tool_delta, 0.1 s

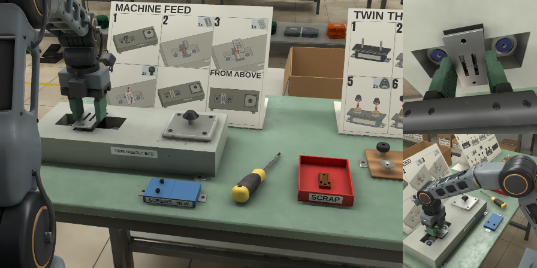R -257 435 909, 0 100 -1, 98 0 -18, 43. Base. Camera 516, -1 48 88, 100 1 0

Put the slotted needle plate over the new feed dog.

R500501500500502500490 B500500500
